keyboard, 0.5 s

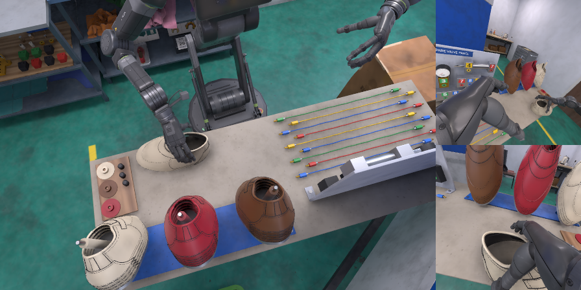R -122 917 390, 42 91 5, 11 0 -99, 96, tips 15 -22 117, 21 116 118, 4 117 120, -13 117 115, -28 114 95. L 362 614 568, -84 53 -9, -7 7 100, 96, tips 16 12 123, 21 -102 125, 3 -106 126, -13 -107 122, -27 -102 104. Base. Camera 993, -2 92 38, 100 2 0

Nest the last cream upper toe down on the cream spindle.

R> f5 w1 thumb 0 7 4 index 1 -12 7 middle 0 -11 6 ring 0 -10 6 little 0 -3 2
